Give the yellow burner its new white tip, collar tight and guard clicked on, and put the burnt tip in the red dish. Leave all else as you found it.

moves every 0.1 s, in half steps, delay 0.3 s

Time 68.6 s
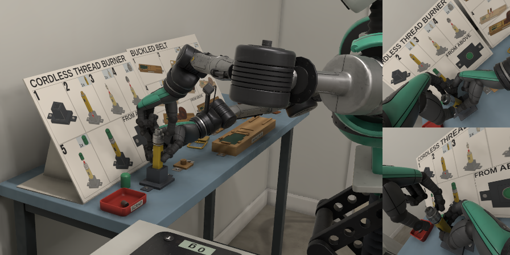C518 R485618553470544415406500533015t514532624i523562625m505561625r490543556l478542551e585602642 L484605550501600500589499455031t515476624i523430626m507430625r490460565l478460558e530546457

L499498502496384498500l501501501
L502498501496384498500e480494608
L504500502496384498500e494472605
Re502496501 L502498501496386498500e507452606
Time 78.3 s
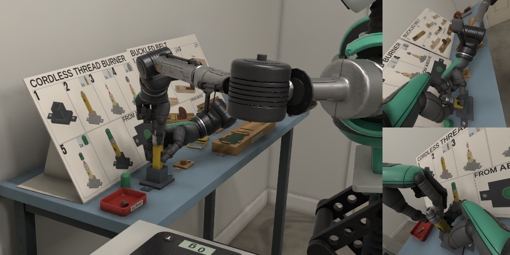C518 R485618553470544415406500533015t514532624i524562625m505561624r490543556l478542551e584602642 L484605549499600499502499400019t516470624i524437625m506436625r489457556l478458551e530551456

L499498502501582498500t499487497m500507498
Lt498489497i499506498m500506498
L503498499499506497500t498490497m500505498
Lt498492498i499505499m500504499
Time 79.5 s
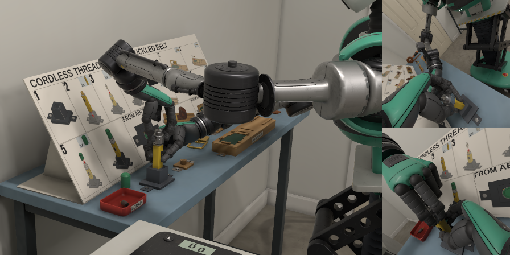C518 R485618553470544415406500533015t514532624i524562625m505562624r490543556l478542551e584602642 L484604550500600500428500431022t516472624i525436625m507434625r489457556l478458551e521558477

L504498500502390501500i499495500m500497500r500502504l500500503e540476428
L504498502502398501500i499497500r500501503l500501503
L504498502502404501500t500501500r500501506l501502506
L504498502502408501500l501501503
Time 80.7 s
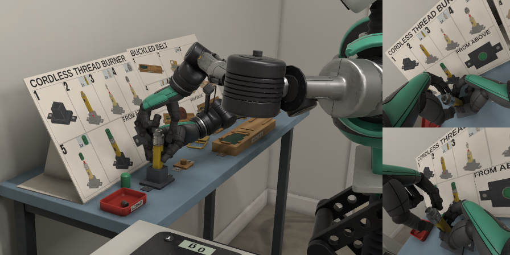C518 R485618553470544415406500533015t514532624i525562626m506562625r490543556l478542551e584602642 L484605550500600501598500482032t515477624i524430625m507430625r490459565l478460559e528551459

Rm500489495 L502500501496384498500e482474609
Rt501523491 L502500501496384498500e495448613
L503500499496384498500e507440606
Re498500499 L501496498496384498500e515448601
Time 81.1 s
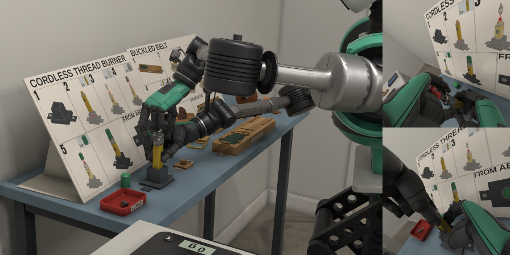C518 R485618553470544415406500533015t514532624i523562626m506562625r490543556l478542551e584602642 L484604550500600501580499560032t515477624i524430625m507430625r490460566l478461560e521547479

L501496498497390497500e520462590
L500496500498426499500
Rt501524491 L499496502500470500500
hold
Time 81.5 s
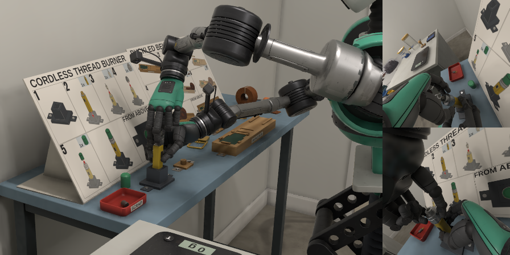C518 R485618553470544415406500533015t514532624i523562626m507562625r490543556l478542551e584602642 L484605550500600500511500599032t515477624i524430625m507430625r490460566l478461560e522537500

hold
L503498499500500500500
hold
Lt500495500i500505500m500505500
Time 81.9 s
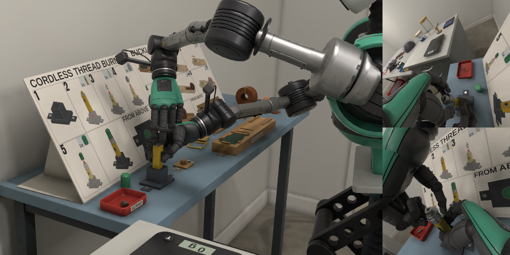C518 R485618553470544415406500533015t514532624i523562626m507562625r490543556l478542551e584602642 L484604550500600500488500599032t515477624i524430625m507430625r490460566l478461560e523535507

L500500500500504500500
L500500500500506500500m500505500
L502498501500508500500i500501500m500502500e504490502
L503498499500512500500t501484495i499508498m499508497r500500499l501499498
L503498499500518500500t503470488i498515495m499514493r500500497
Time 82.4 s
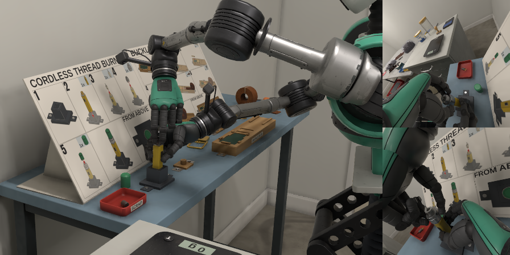C518 R485618553470544415406500533015t514532624i523562626m507562625r490543556l478542551e584602642 L484604550500600500489500599024t515473624i524434625m507434625r490460566l478461560e523535506

L501500498500540500500t504466485i498518494m499517492l501499497
L501498498500578500500t503470487i498515494m500515493r500500497
L503498499500610500500t502471488i497516495r500500497l501500498e511460442
Rt501523491i498484493 L503498499500622500500t502474490i497514496m500514495l500500498
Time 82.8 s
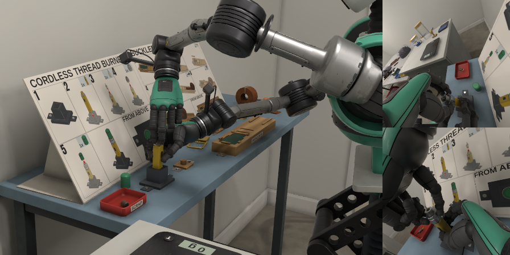C518 R485618553470544415406500533015t514532624i523562626m507562625r490543556l478542551e584602642 L484604550500600500500500600018t516469623i524436625m506436625r490460564l479460558e523533506

L503498499500624500500t501476491i498512496m499512495r500500497l500500498e516470407
L501500498502624501500t501480493i498510497m499510497l500500498
Rt502525490i497482493m499487494 L503500499502624501500t500484495i499508497m499508497r500499497l500499498
Rt502528489i497481493m499486494 L503500499503624499500t500487496i499507498m500506498r500499497l500499498
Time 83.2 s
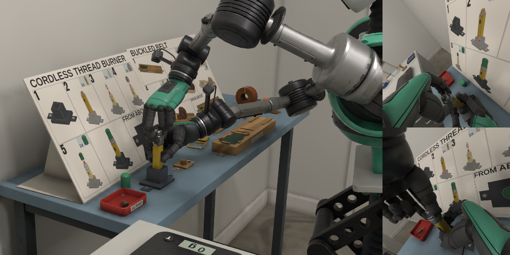C518 R485618553470544415406500533015t514532624i524562626m507562625r490543556l478542551e584602642 L484604550500600500570500571018t516469624i524436625m507436625r490460561l479460555e525527495

Rt502529488 L503500499501618498500t499489497i499506498m500505498l500499498
L501500498502608501500r500499498l500499498
Rt502528488 L501500498502602501500t500486496i499507498m500507498
Rt502527489i497482493 L501500498503594499500t500484495i499508498m500507497r500498499
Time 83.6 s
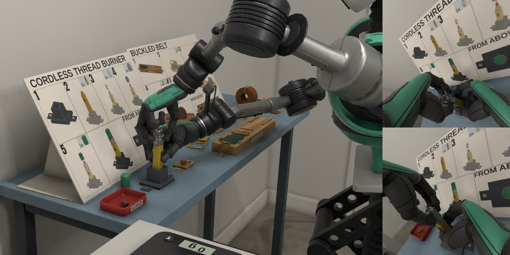C518 R485618553470544415406500533015t514532624i524562625m507561625r490543556l478542551e584602642 L484604550501600500600499491019t516470624i524436625m506436625r490459558l478459553e529528472

L499500497503586499500t500483495i499509498m500508497
L498498499503582499500e498550478
Rt502526490i497483494m499488495e500502500 L498498499502584501500t500484495e487570490
Rt501525490 L498498499500586500500e478582506
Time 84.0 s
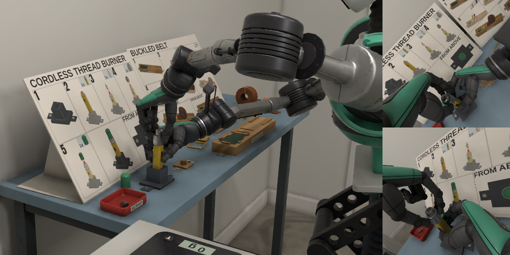C518 R485618553470544415406500533015t514532624i524562625m507561625r490543556l478542551e585602642 L484604550500600499569500428019t515470624i524436625m505436625r490458556l478458551e533535457

Ri497484494 L498498499500592500500t500486496i499507498m501506498e473580524
Rt501524491 L500500500500604500500t500487496
L500500500500618500500t500488496i498506498m500505498
L499500502500624500500t500489497
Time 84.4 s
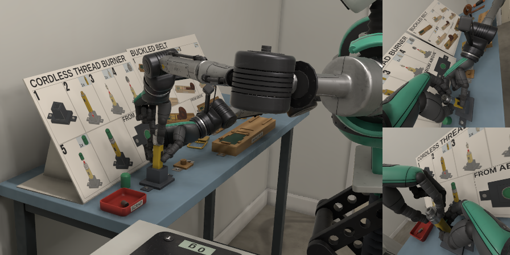C518 R485618553470544416406500534015t515532624i525562626m506561625r490543556l478542551e585602642 L484605549500600499516499401019t515470624i524436625m505436625r490457556l478458551e531548455

Rt501523491i497485494m499489495 L499500502500614500500m500505498
L502498501500572500500t500488497i499507498m500506498
L502498501498528499500t499485495i499508497m500507497
Rt501524491i497484494 Lt499484495i499509497
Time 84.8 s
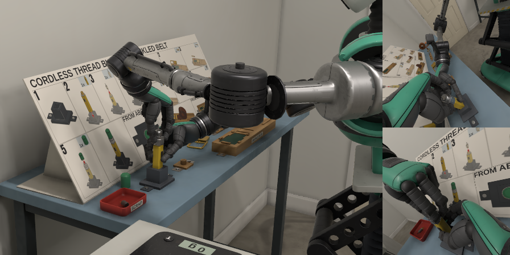C518 R485618553470544416406500534015t515532624i525562626m506561625r490543556l478542551e585602642 L484605550500600500439500421019t516470624i523435625m506436625r490457556l478458551e523557469

Rt502526490i497483494m500488495 Lt499483495i499509497m500508497
Rt502527489m500487494 Lt500488497i499507498m500506498
L500498500500496500500t500497499i500502499m500502499
Rt502526489 L501498498500482500500t500501500i500499500m500499500
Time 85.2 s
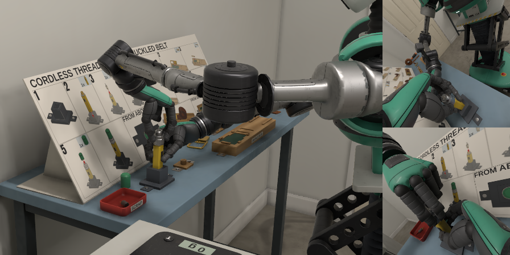C518 R485618553470544415406500533015t514532624i524562625m506561625r490543556l478542551e585602642 L484605550501600500423501436019t515470624i524436625m506436625r490457556l478458551e520558478

L501498498499444502500t500501500i500498500m500498500e517492442
Rt501525491i497484494m499488495 L501498498499408502500t500501500i499498500m500498500
L503498497500390500500t501502500i499498500m500498500
L503500497503386499500t501503500i500497500m500497500e541482415
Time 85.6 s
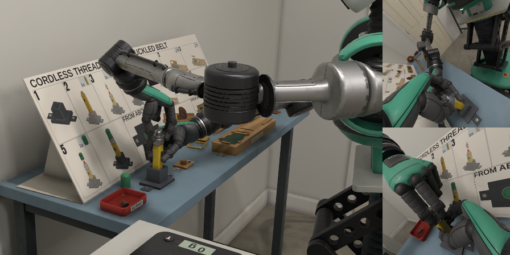C518 R485618553470544415406500533015t515532624i525562626m507561625r490543556l478542551e585602642 L484605550500600500430500429022t515472624i524435625m506435625r490457556l478458551e521558477

Rt501523491m499489495 L503498499502392501500
Rt501522491i497485494 L504498502502400501500t500502500m500497500r500500503l501502502
Rt501521492i497485495 L504498502502404501500t499502500r500501504l500501503
Rt501522491i497485494 L504500502502408501500r500502507l501502506
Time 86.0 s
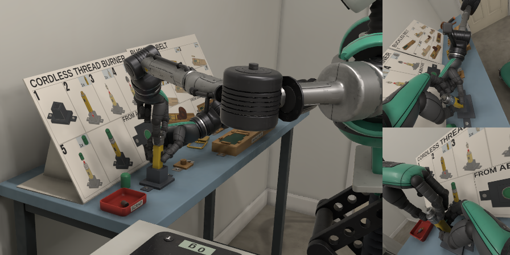C518 R485618553470544415406500533015t515532624i525562626m506561625r490543556l478542551e585602642 L484605549500600499499499400027t516474624i523432625m506432625r490457556l478458551e527556459

Rt502525490i497484494m500488495 L502498501502406501500i500499500
L502498501499400502500r500500503l500500503
Rt502527489i497483493m499487494 L502500501499394502500r500500502l500500502
L499498502499388502500r500500502l500500502
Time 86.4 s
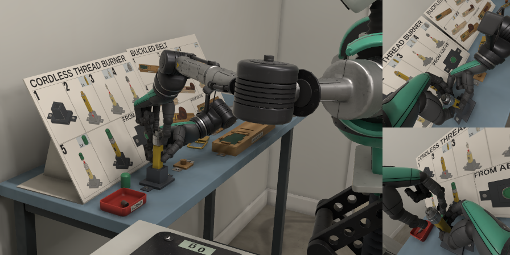C518 R485618553470544415406500533015t515532624i524562626m506561625r490543556l478542551e584602642 L484605550501600500562499421031t515476624i524430625m506430625r490459562l478460556e532551452

L499498502498384499500
L499498502498384499500r500500502e459482600
L500500500496384500500r500501501
L500500500496384500500e473486610
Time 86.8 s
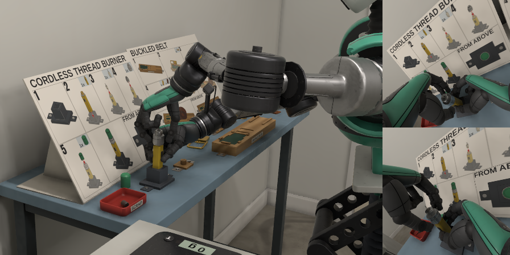C518 R485618553470544415406500533015t514532624i524562625m506561625r490543556l478542551e584602642 L484605550500600501599500486032t515476624i524430625m506430625r490459565l478461559e528549460

L504500502496386498500e485468612
L502500501496386498500e499444608
L501498498496384498500e508440607
Re499498502 L501496498496384498500e516454599
